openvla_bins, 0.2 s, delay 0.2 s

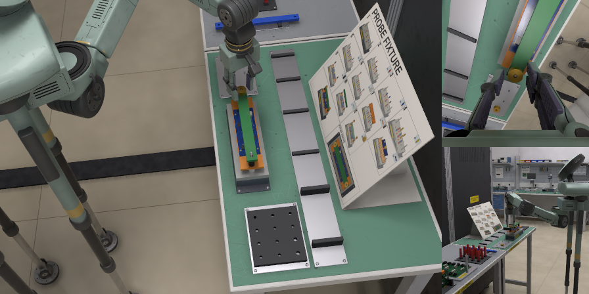R 52 -153 1337, 6 59 81, -87 42 -24, 38. Camera 1918, -6 -59 -81

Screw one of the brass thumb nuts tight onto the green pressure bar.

128 128 128 123 77 59 81
